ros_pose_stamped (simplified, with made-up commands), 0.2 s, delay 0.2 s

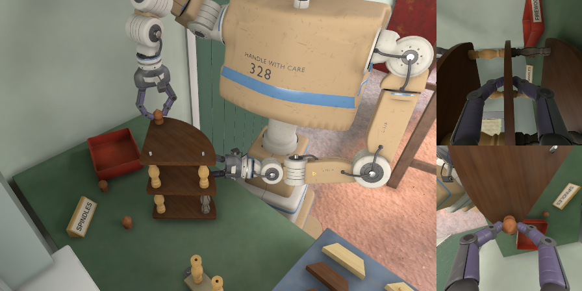R 307 -283 293, -1 0 -100, 79 -61 -1, 20, tips 0 -18 145, 0 19 146. L 305 -179 137, 37 -93 1, 1 -1 -100, 6, tips 0 11 145, 0 -11 146. Base. Camera 869 202 802, -67 -35 -66, -46 89 0
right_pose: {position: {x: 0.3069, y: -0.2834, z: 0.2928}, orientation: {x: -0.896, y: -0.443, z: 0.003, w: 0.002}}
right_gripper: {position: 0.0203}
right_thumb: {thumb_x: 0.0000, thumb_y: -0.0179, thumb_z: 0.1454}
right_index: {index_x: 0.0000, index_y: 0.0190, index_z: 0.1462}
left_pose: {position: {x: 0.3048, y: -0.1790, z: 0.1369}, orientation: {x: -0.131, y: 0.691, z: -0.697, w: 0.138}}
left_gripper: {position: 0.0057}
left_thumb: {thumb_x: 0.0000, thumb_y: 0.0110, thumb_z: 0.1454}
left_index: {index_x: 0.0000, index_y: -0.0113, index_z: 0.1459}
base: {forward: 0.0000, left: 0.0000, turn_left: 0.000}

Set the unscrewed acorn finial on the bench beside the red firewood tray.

right_pose: {position: {x: 0.3070, y: -0.2836, z: 0.2962}, orientation: {x: -0.849, y: -0.528, z: 0.004, w: 0.003}}
right_gripper: {position: 0.0053}
right_thumb: {thumb_x: 0.0000, thumb_y: 0.0045, thumb_z: 0.1345}
right_index: {index_x: 0.0000, index_y: -0.0145, index_z: 0.1286}
left_pose: {position: {x: 0.3048, y: -0.1789, z: 0.1371}, orientation: {x: -0.131, y: 0.691, z: -0.697, w: 0.138}}
left_gripper: {position: 0.0000}
left_thumb: {thumb_x: 0.0000, thumb_y: -0.0101, thumb_z: 0.1343}
left_index: {index_x: 0.0000, index_y: 0.0208, index_z: 0.1268}
base: {forward: 0.0002, left: 0.0000, turn_left: 0.000}
